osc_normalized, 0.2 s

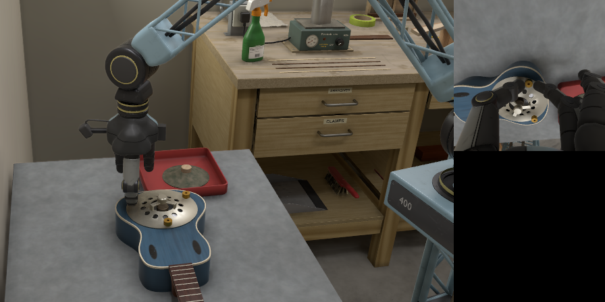R 646 -345 87, 1 0 -100, -38 -92 0, 15, tips 0 -21 175, 30 101 173, 0 18 177, -30 107 171. Camera 1017 730 780, -42 -78 -46, -89 45 7

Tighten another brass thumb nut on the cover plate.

[-0.002, -0.002, 0.001, -0.004, -0.003, 0.573, 0.74, 0.000, -0.011, 0.007, 0.000, 0.068, -0.044, 0.000, 0.009, 0.006, 0.000, 0.011, -0.009]
